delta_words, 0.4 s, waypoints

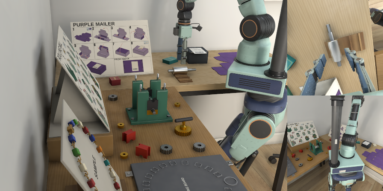R 215 539 1714, -1 100 0, 21 0 -98, 58. Base. Camera 633, 1 41 91, 100 -3 0

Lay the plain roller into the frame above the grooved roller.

R left 3 down 59 tipnear 1 B500500500
